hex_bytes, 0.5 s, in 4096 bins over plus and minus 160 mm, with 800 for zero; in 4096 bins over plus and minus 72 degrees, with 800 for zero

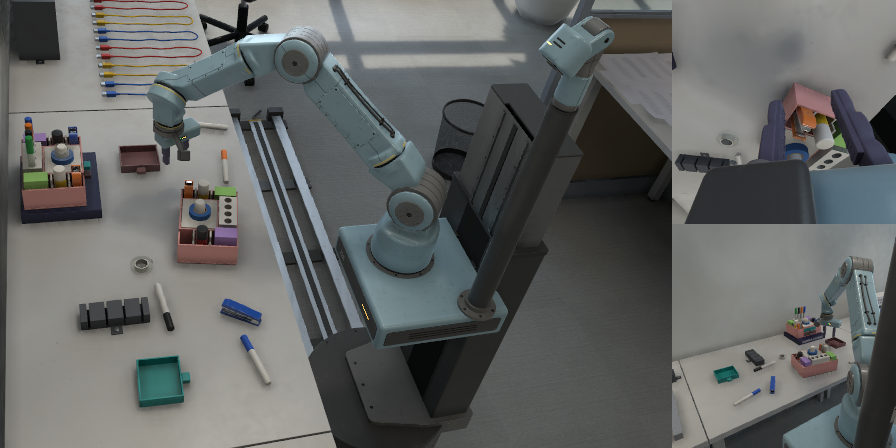R -215 1183 1445, -1 100 4, 73 -2 68, 40. Base. Camera 1313, 11 67 73, 99 -16 0

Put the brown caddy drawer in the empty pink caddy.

CB16D0A227F3839A5872C800800800
